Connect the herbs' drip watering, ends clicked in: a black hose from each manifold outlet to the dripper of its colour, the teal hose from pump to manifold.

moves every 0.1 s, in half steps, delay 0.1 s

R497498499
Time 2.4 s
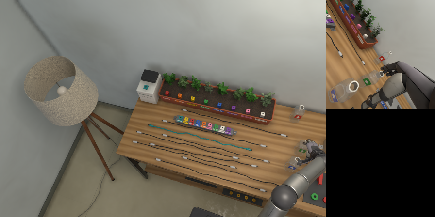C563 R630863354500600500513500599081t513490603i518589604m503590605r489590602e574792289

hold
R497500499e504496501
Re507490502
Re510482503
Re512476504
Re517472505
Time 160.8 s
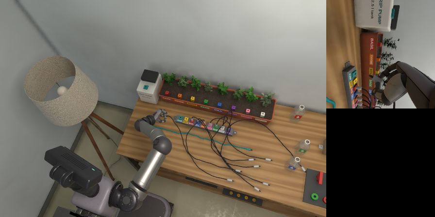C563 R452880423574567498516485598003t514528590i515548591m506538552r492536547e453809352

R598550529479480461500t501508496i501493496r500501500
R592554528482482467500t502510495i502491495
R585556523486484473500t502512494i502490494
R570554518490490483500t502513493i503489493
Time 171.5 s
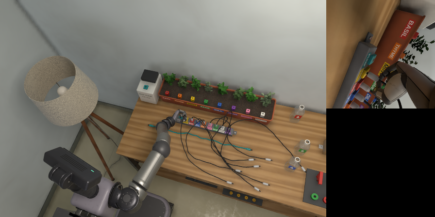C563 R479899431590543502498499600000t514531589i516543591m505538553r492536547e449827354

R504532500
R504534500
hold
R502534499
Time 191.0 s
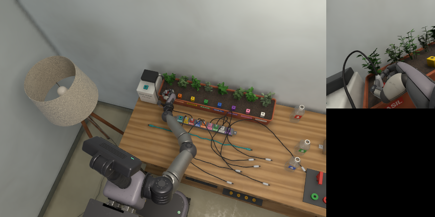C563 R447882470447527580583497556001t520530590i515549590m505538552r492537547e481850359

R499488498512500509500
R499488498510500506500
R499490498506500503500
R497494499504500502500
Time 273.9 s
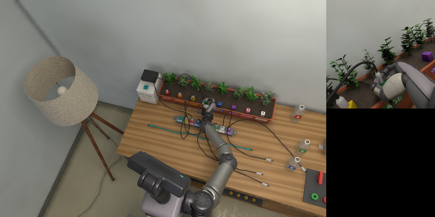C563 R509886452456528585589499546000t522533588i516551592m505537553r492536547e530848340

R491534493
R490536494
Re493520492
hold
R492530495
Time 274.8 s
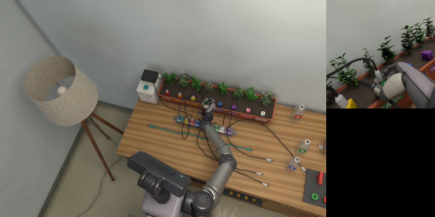C563 R509887452456529585589499546000t522534588i516551592m505537553r492536547e529849340

R493518497t498521483i506473478
R493508497t496513492i504481488m500500503r500500501
R495500499t494498501i501495497m500500506r500498506
R495494499t494490503i499504500m500499509r500498507
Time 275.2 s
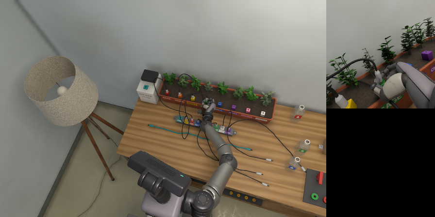C563 R509887452456529585589499546000t522533589i515551592m505537555r492536548e530849340

R497482499497500499500t494490503r500499507
R501468502496500498500t494492501i499505500m500499503r500500504
R505458504496500498500t497497500i500502500m500500502
R507460503495500496500t499500499
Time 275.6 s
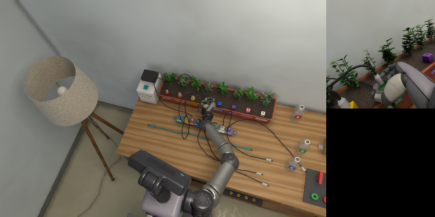C563 R509884452456531584589500546011t514523591i514555592m505536562r492534555e532846340

R503470501t501502499
R500482500i500499500
hold
hold
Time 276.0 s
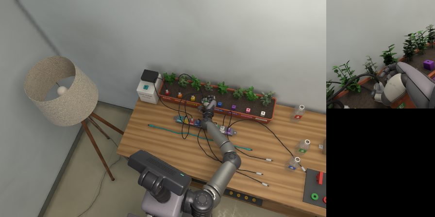C563 R510879453457533584589499546009t515524590i515555592m505536562r492534556e534842340

hold
hold
R496496500
R491496501498498501500
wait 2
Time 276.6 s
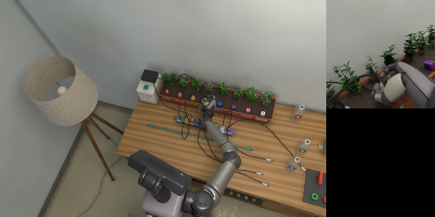C563 R510879453456533583588500547009t515524590i515555592m505536562r492534556e534842340

R497498499500500500500
R497498499
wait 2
Rt500504500i501495500
hold
Ri501495500
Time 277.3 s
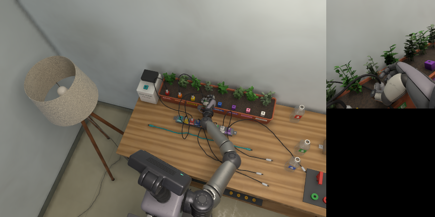C563 R509879453456534583588500547006t515526590i515553592m505536562r492534556e534842340

Rt500502500i500495500
Ri500495500
Rt500497500i500495500
Ri501495499
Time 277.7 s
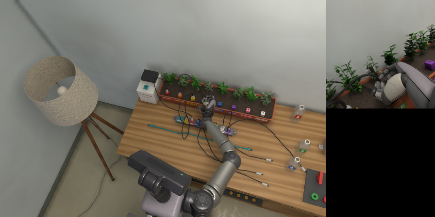C563 R509879453456534583588500547000t515528590i516546592m505536562r492534556e534842340

Ri501495499
Ri501495499
hold
Rt500503499i500498498
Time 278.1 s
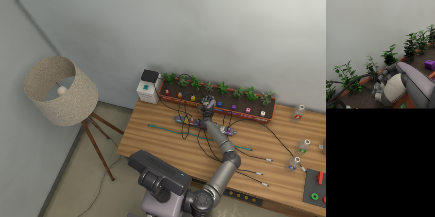C563 R509879453456534583588500547001t515525590i517542592m505536562r492534556e534842340

Rt500510496i501493494m500500498r500500498
Rt500505500i500498499m500501500r500499500
Rt500500501i500499500
Rt500508497i501492495m500500499r500500499
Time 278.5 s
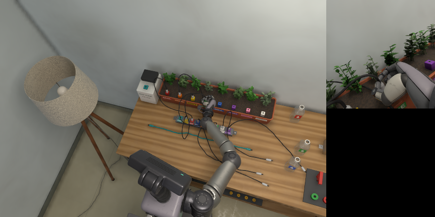C563 R509879453456534583588500547000t515528590i516542591m505537562r492533555e534842340

Rt502515492i503486489m500500497r500500498
Rt502520489i504483485r500500497
Ri504483485m500500497
Rm500500497r500500498
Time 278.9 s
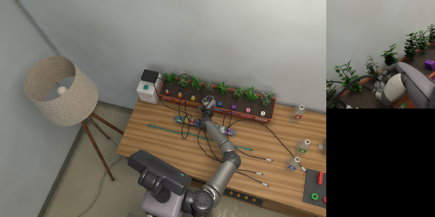C563 R509879453456534583588500547000t515529590i516541591m505537559r492533553e534842340

Rt501515492i503486489r500500498
Rt500510496i502490493m500500497r500500498
Rt500509496i502491494r500500498
R499498498m500500498r500500498
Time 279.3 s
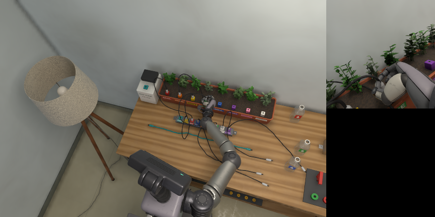C563 R509879453456534583588500547000t515529590i516541591m506537556r492533551e534842340

R502502499m500500498r500501498
R502508499r500501498
R503512498m500501498
R503516498i502490493r500501499
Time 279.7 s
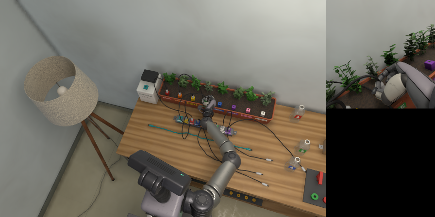C563 R509879453456533583588500547000t515529590i516541591m506537554r492534548e534842340

R503520498t501512495i503488492
R502524499t501514493i503487490r500501499
R498528501t501515492i503486489r500501499
R496530500t502517491i504484488
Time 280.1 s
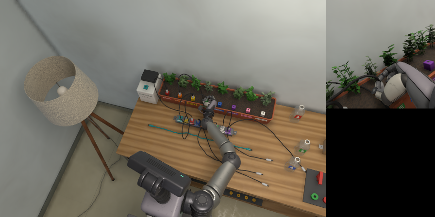C563 R511880453456533584589500546000t515529589i516541590m506538552r492535547e533843340

R496530500t502518490i504483487
R496530500
hold
hold
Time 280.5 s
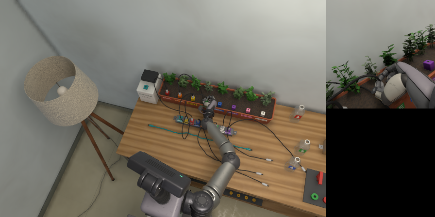C563 R511880453456533584589499546000t516529588i517541590m506538552r492536547e533843340

R494532501t502521489i504481485
R492536502t502522488i505481484
R490540503
R490542503
R490542503
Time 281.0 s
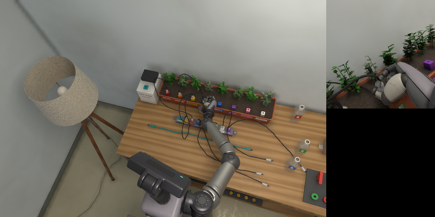C563 R511880453456532584589499546000t516530588i517541589m506538552r492536547e533843341

hold
hold
hold
hold
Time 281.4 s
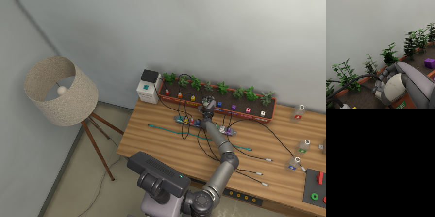C563 R510881453456533584589499547000t516530588i517541589m506538552r492536547e532844341

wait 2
R497522499t502519490i504483487m500500501r500500501
R497510499t500508497i501496496m500498503r500499504
R499502498t498496501i498512501m500498508r500499506
R502492496t498490503i497517502m500499505r500500506
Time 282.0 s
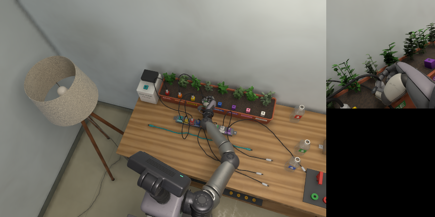C563 R509881453456533583588500547000t516530588i517542589m506537554r492535549e532843341

R513478478t498488504i497519502m500500503r500499505
R523458456t499490502i499511501m500500502e556482462
R531440435t500497500i500503500m500500504r500499502
R537426425t500501499
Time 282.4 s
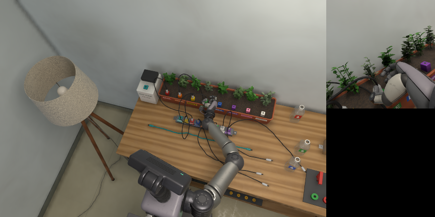C563 R512877449456534583588500547017t514518591i514560591m506536560r492534555e537841338

R543418416497498495500i500498500
R548418409488496488500
R553426401481492479500
R555434397472490472500
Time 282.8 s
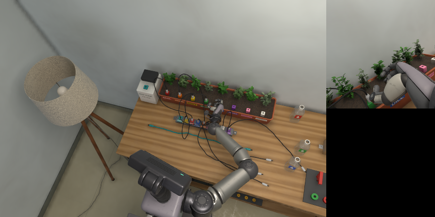C563 R520865435457538582588499547015t514520590i514559591m506536563r492534555e550833327

R558444394469488467500
R557450392466486467500
R558460391466486467500e536446392
R560468390466486467500e529462388
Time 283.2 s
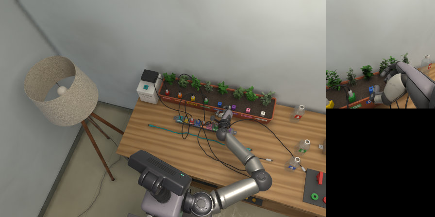C563 R530856417460558571584492554015t514520590i514559591m506536563r492534555e560819311

R559480388465486465500e521478387
R559488388465486465500
R557502392465486465500
R556516395466488467500
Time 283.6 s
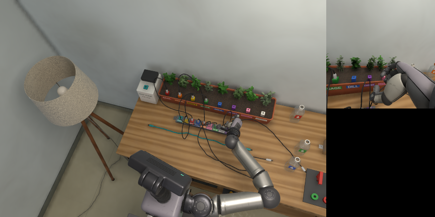C563 R540853398469578555578487562015t514520590i514559591m506536563r492534555e564814293

R550534400466488467500
R548546404466486467500
R548546404465486465500
R550538400467486464500
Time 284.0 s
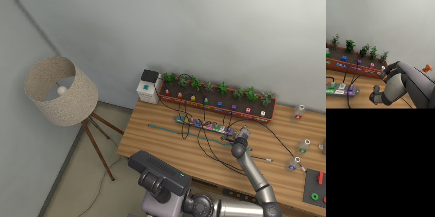C563 R549859381482591537570486570015t514520590i514559591m506536563r492534555e564816278

R551534398467488464500
R551536398466488467500
R547548402466488467500
R544562409466488467500
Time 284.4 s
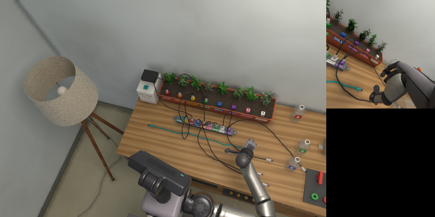C563 R558866363499598518562486577015t514520590i514559591m506536563r492534555e561821265

R539576416465488465500
R537588422465488465500
R535594426465488465500
R535598426468488466500
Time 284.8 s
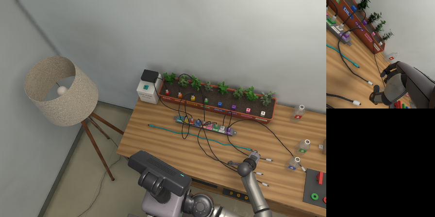C563 R566879349518598500554491583015t514520590i514559591m506536563r492534555e557825256

R535592426468488466500
R537586425469488467500
R538574426471488471500e497488490
R542568433477492477500e498490492
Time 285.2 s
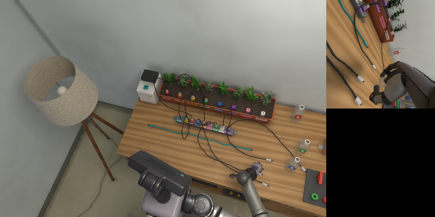C563 R573894336537592484547496588015t514520590i514559591m506536563r492534555e556825253

R534564452
R527562470493498492500
R515546486
R507526496
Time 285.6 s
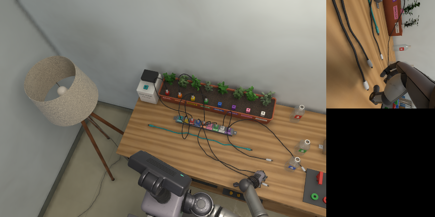C563 R579904327545587478544500590015t514520590i514559591m506536563r492534555e556823254

hold
hold
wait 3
R499500503
hold
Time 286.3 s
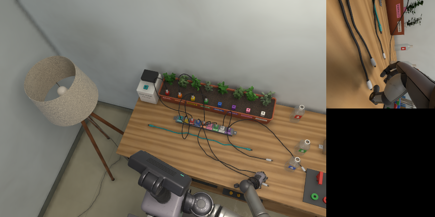C563 R579907327545587478544500590015t514520590i514559591m506536563r492534555e557824255

R499500503
hold
hold
R510514497t500503500i500497500
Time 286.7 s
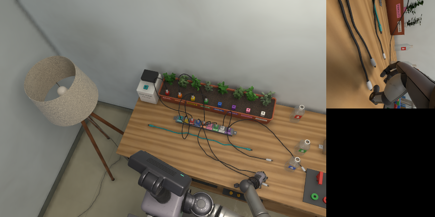C563 R579907327545587478544500590015t514520590i514559591m506536563r492534555e557824256

R520528490t500502499m500500499
R525540487t501509497i502491497m500500498r500500498
R522540489t500501500i500499500m499500500r500499500
R515536494t501508498i501492497m500500499r500500499
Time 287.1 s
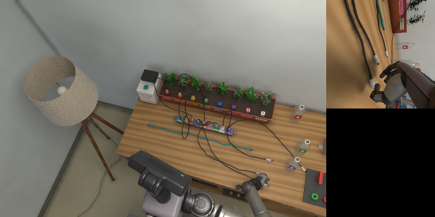C563 R583912326545587478544500590007t514525589i515553590m506536561r492534555e558824257

R507530496t500498502i499503502m500500501r500500501
hold
hold
hold
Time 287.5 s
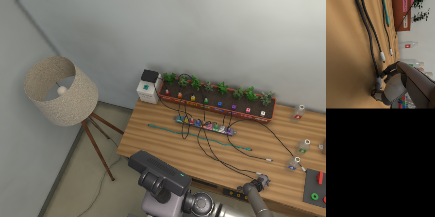C563 R584916325545587478544500590008t514525590i515554591m505536562r492534555e559824261

Rt500499500
R498500501
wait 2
Rt500505500i500495500
R498498501
hold
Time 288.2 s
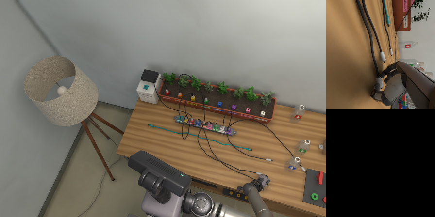C563 R584916325545587478544500590006t514526591i515553592m505536562r492534555e560824261

R497494499i500495500
R497468502501500502500t501499499i501497499
R493436504500502504500t501506496i502492495m500500498r500500498
R484404507501504513500t501509494i502491493m500500497
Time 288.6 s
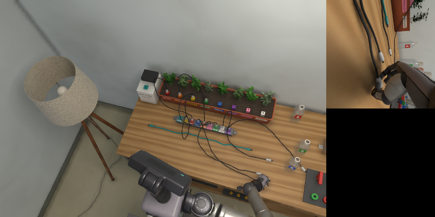C563 R584914325544587478544500590003t515527591i515550592m505536562r492534555e559824260

R472382512502504522500t500505497i500496497r500500497
R463370515501504530500t501506498i501494498m500500497
R459364517502506534500t501507498i501493498m500500497r500500498
R457364518505508536500t501508497i502491496r500500498
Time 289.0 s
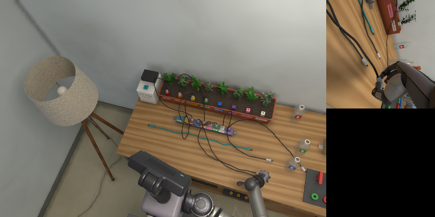C563 R579895327533592478547505588002t515528589i515549591m506536558r492534552e553823249

R459368517509510539500t501510496i502490495m500500497r500500498
R463380515515512540500t501512494i502489493r500500498
R466392513520514542500t502513493i502488492m500500497r500500498
R469404511524516540500t502514493i501486491r500501498
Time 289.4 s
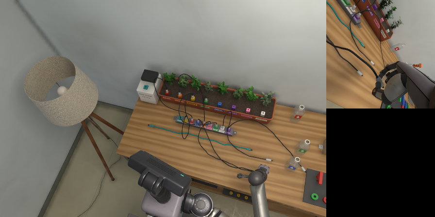C563 R573874330511598482550510586001t514529589i518548591m506536555r492534550e549822243

R473414509525518539500m500501498r500501498
R477422509527518537500
R479428508527518537500t502512494i502488492m500501499r500501499
R481434507529518536500t502507497i502492496m500501499r500501499
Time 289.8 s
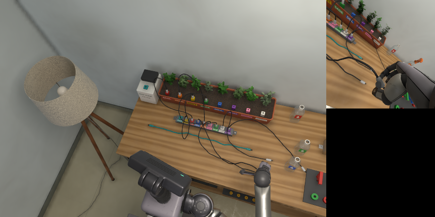C563 R568860332488599497557509582001t514529589i516548591m506537553r492535548e547825241

R482438506528520535500t501505498i500494497
R483442503528520535500r500501499
R484444505528520535500
R484448505529520534500t502506498
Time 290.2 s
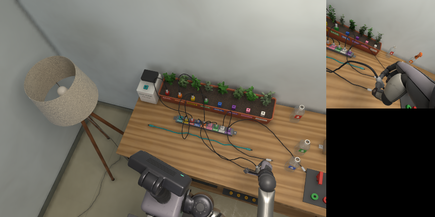C563 R564849333469594516564508577002t514528590i515549592m505538552r492536547e545828239

R484450505529520534500
R484450505529520534500
R481450504529520534500
R481450504529520534500
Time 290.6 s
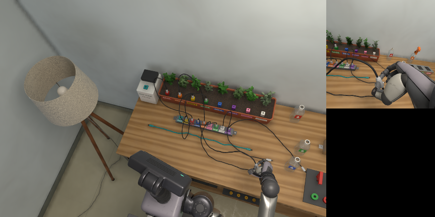C563 R562841334455582535571509570003t515528590i515549592m505538552r492536546e542831237

R481450504529520534500
R482452506528520535500
R482452506528520535500
R484458505526518531500e480516491
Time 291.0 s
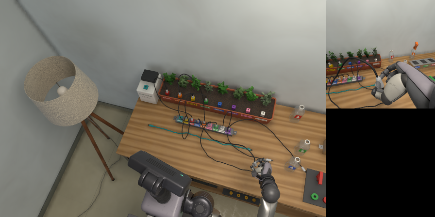C563 R559832335446565553576512563003t515528590i515549592m505538552r492536546e539835235

R486464504522514524500e482510490
R490476503515510517500
hold
hold
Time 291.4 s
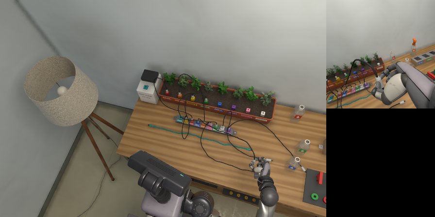C563 R557826336443550565579515559003t515528590i515549592m505538552r492536546e536837234

hold
hold
hold
hold
